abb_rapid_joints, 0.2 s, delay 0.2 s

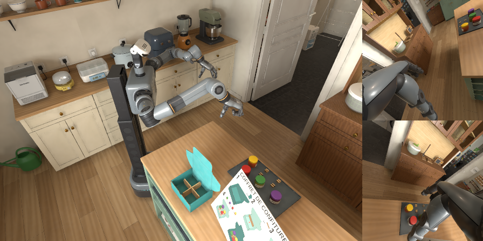R joints 86 98 -62 95 96 -74 21, 592 -440 393, 0 0 -100, 100 -1 0, 69, tips 17 -13 122, 29 101 125, 6 44 75, -13 40 66. L joints 60 72 -35 131 74 -83 50, 523 132 293, -1 1 -100, -94 34 1, 96, tips 17 13 121, 29 -106 124, 6 -107 125, -18 -107 121. Torso joints 664. Base. Camera 331 -1324 1162, -1 75 -66, 100 -2 -5
T_ROB_R: MoveAbsJ [86.2,98.5,-62.4,95.4,96.3,-73.7,20.8], vmax, fine, tool0;
T_ROB_R: g_MoveTo 69.3;
T_ROB_R: Set_thumb [17.1,-13.2,121.8];
T_ROB_R: Set_index [28.6,101.3,125.0];
T_ROB_R: Set_middle [5.6,43.9,75.0];
T_ROB_R: Set_ring [-13.1,39.9,66.4];
T_ROB_L: MoveAbsJ [59.6,72.5,-35.3,130.9,73.9,-83.1,49.5], vmax, fine, tool0;
T_ROB_L: g_MoveTo 96.0;
T_ROB_L: Set_thumb [16.5,13.0,121.4];
T_ROB_L: Set_index [29.0,-105.7,123.6];
T_ROB_L: Set_middle [5.6,-106.7,124.7];
T_ROB_L: Set_ring [-18.0,-106.6,120.8];
Set_torso [663.6];
Set_base [0.0,0.0,0.0];

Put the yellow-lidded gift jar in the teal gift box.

T_ROB_R: MoveAbsJ [86.3,98.6,-62.4,95.7,96.3,-73.9,21.0], vmax, fine, tool0;
T_ROB_R: g_MoveTo 69.0;
T_ROB_R: Set_thumb [17.4,-12.8,122.1];
T_ROB_R: Set_index [29.4,104.9,124.2];
T_ROB_R: Set_middle [5.6,44.0,75.0];
T_ROB_R: Set_ring [-13.2,39.9,66.0];
T_ROB_L: MoveAbsJ [59.3,72.9,-34.8,131.2,74.2,-83.0,49.5], vmax, fine, tool0;
T_ROB_L: Set_thumb [16.6,13.2,122.4];
T_ROB_L: Set_index [29.3,-106.0,123.8];
T_ROB_L: Set_middle [5.6,-107.2,124.4];
T_ROB_L: Set_ring [-18.3,-107.0,120.6];
Set_base [60.4,5.6,11.3];
